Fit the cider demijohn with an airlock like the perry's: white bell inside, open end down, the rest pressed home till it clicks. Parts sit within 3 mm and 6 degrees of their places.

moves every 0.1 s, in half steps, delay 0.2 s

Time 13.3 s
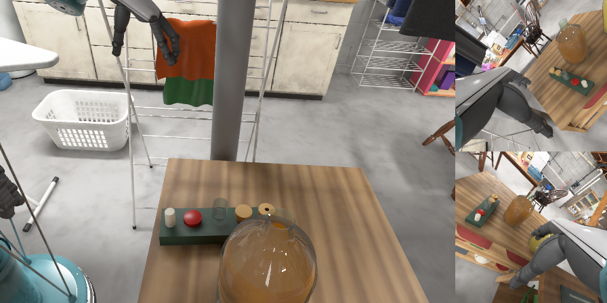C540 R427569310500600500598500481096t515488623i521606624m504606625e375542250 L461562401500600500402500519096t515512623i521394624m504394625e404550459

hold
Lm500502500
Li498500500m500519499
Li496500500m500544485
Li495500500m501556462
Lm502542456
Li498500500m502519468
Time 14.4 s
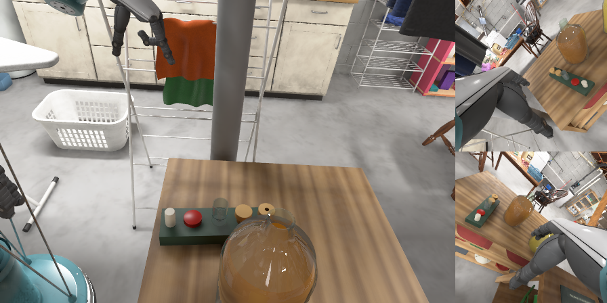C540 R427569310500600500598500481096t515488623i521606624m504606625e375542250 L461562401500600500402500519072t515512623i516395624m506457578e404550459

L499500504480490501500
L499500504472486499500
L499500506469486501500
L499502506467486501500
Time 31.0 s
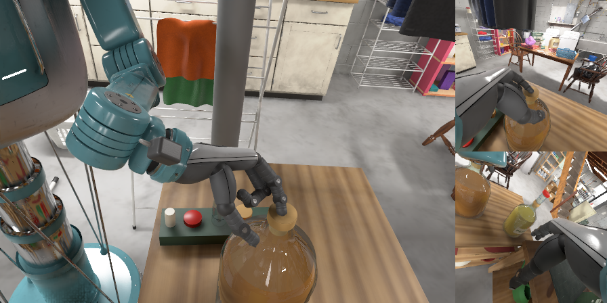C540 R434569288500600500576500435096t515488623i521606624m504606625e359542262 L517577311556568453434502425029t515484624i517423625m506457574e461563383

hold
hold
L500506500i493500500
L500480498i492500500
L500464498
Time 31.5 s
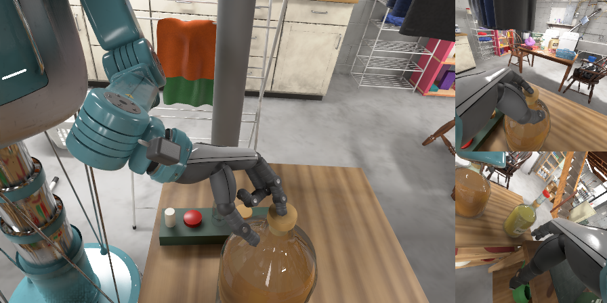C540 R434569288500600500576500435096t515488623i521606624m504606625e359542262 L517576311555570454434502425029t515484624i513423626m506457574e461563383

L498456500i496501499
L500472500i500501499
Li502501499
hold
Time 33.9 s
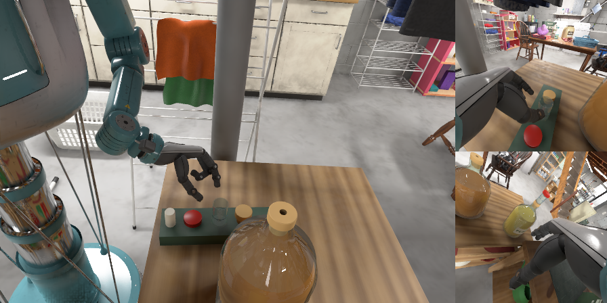C540 R434569288500600500576500435096t515488623i521606624m504606625e359542262 L497628368554571454435501424025t515481624i515426625m506457574e442575438

L498512500
hold
hold
L512510490
L521520481
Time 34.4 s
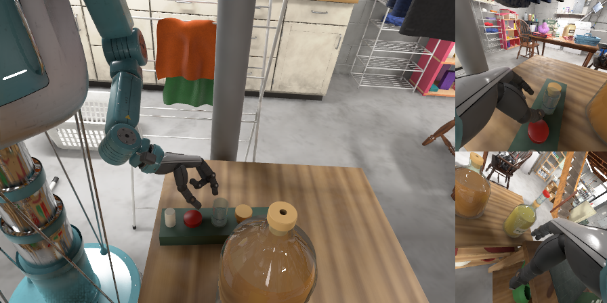C540 R434569288500600500576500435096t515488623i521606624m504606625e359542262 L496631368554571454435501424025t515481624i515426625m506457574e441576437

L526526478
L526526476
L524522480
L519518485
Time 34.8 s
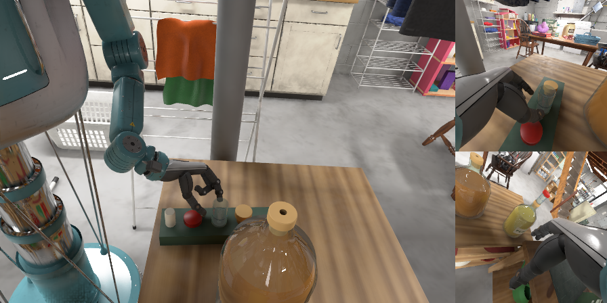C540 R434569288500600500576500435096t515488623i521606624m504606625e359542262 L501636364554571454435501424025t515481624i515426625m506457574e443577431

L510510491
hold
hold
hold
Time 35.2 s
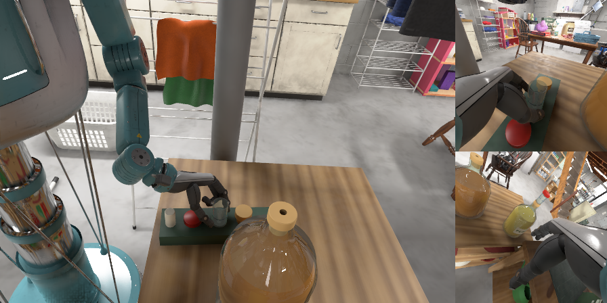C540 R434569288500600500576500435096t515488623i521606624m504606625e359542262 L504639361554571454435501424025t515481624i515426625m506457574e444577427

Lt500495500i500505500
hold
Lt500495500i500505500
Lt500496500i500505500
Lt500498499i500503499
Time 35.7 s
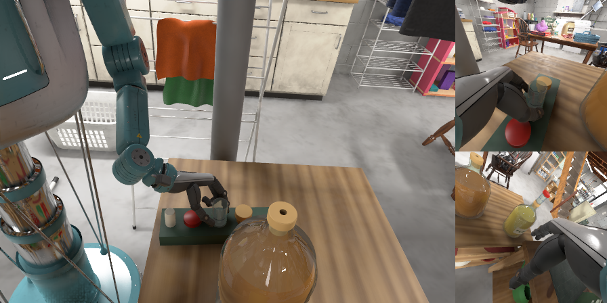C540 R434569288500600500576500435096t515488623i521606624m504606625e359542262 L504639361554571454435501424019t515477625i515430626m506457574e444577427

Lt500492498i501509498m500500498
Lt501486496i502514496m500500497
Lt501485496i502514496m500500497
L500492500t501485497i502515497m500500497
L500478500i502515496m500500497
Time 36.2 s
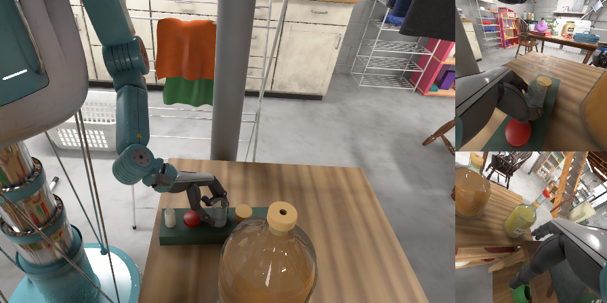C540 R434569288500600500576500435096t515488623i521606624m504606625e359542262 L504638361554571454435501424017t515476624i515431625m506457571e444577427

L500456498m500500497e508496515
L503432492m500500497e512496516
L507414483e513496508
L513406472m500500497e517498493
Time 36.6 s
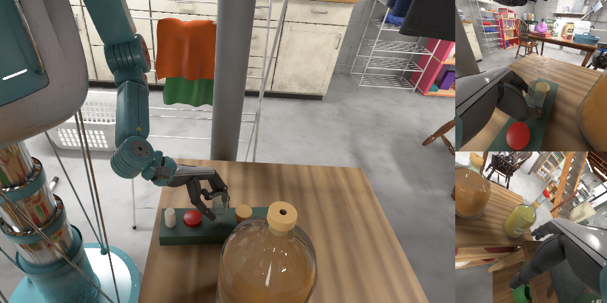C540 R434569288500600500576500435096t515488623i521606624m504606625e359542262 L504627360554571454435500424017t515476624i515432625m507457567e445576430

L516402462e520498477
L517402458e522498465
L517402458t502484496i502514496m500499498e525498459
L517402460e528496454
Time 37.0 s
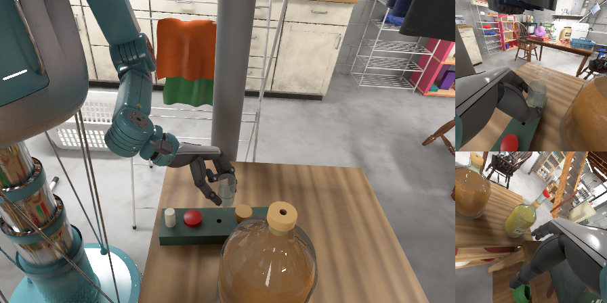C540 R434569288500600500576500435096t515488623i521606624m504606625e359542262 L507606353553571454435500424017t515476624i515432625m507457565e449576427

L517402458e529494446
L519404457e530490438
L520406455500500500500e533484432
L520406451e534478427
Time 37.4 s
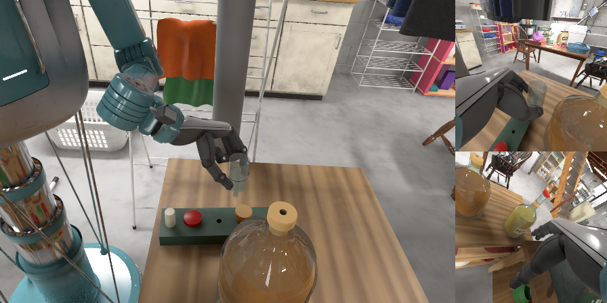C540 R434569288500600500576500435096t515488623i521606624m504606625e359542262 L511585344554571455435500424017t515476624i516432625m507456563e456575415

L523412443e533472420
L527420435e532464416
L530434428e528458415
L533452420e522456416
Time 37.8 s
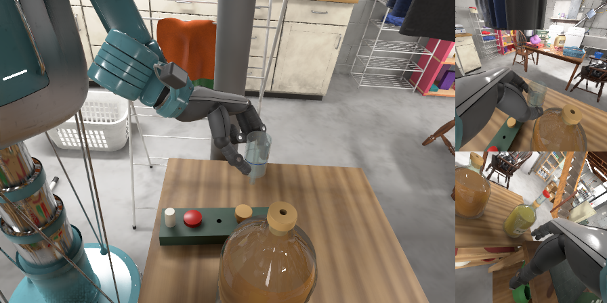C540 R434569288500600500576500435096t515488623i521606624m504606625e359542262 L516569333553571455435500424017t515476624i516432625m507456563e463569398

L530474428e513462433
L521498445
L513508468
L506506489
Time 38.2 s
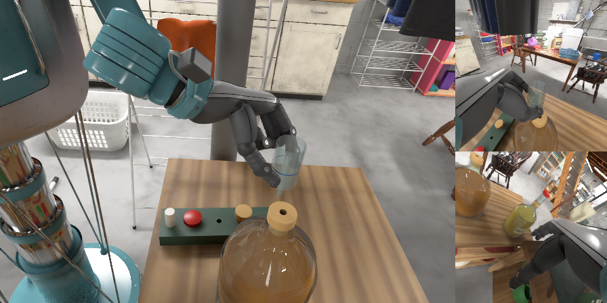C540 R434569288500600500576500435096t515488623i521606624m504606625e359542262 L522562318553572455435501424017t515476624i516432625m507456563e466561384

hold
hold
L500506502
L500510502
L500512502
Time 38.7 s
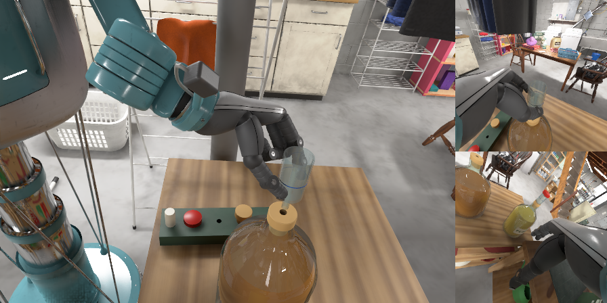C540 R434569288500600500576500435096t515488623i521606624m504606625e359542262 L523563316553571454435500424017t515476624i516432625m507456563e466560383

L500514502
L500516500
L500516500
L500514500
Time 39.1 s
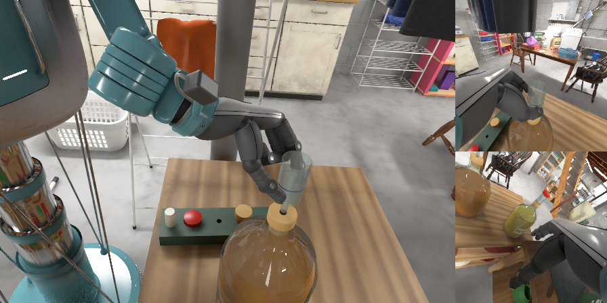C540 R434569288500600500576500435096t515488623i521606624m504606625e359542262 L523566317553571454435500424017t515476624i516432625m507456563e465561384

L500512500
L500508500
hold
hold
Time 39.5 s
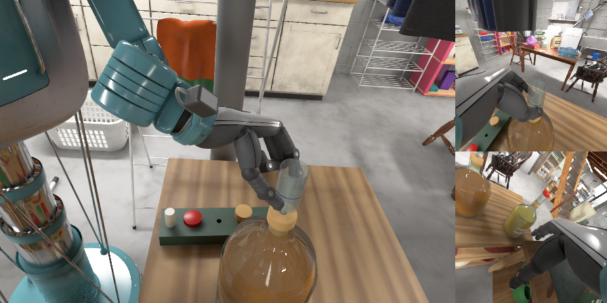C540 R434569288500600500576500435096t515488623i521606624m504606625e359542262 L523569317553571454435500424017t515476624i516432625m507456563e464562385

hold
L500512500t503476493i503522493
L500524500t504467488i504531488m500499500
L500528500i504531487
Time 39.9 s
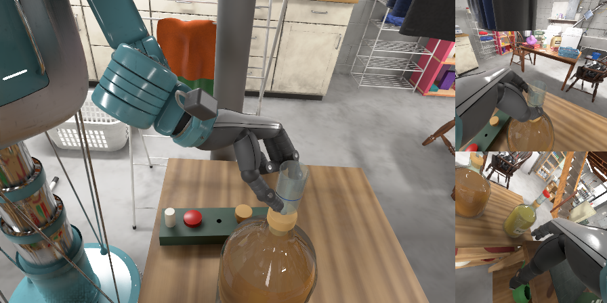C540 R434569288500600500576500435096t515488623i521606624m504606625e359542262 L523571317553571455435500424017t515476624i516432625m507456563e464562385

L500528500t504466487i503533486
L502530502
L504534501t504467487
L500534500t501467487m500500499
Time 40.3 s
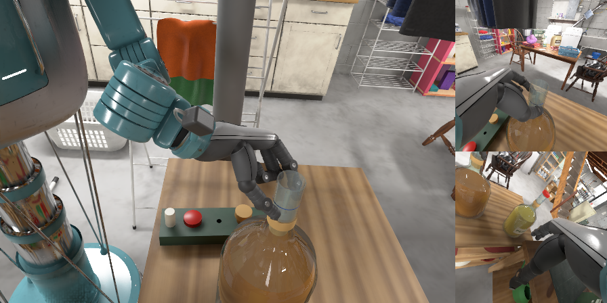C540 R434569288500600500576500435096t515488623i521606624m504606625e359542262 L523574317554570453435500424017t519475624i516432625m507455563e463564386

hold
L502518498
L502508498
L500500498e509494497
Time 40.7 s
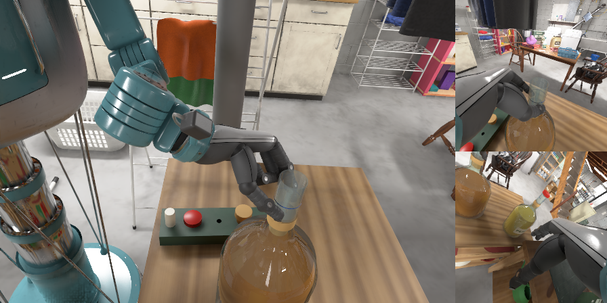C540 R434569288500600500576500435096t515488623i521606624m504606625e359542262 L523574317555570454435501424016t522475624i515432625m507455562e462564386

L500494498
hold
L500496500
hold
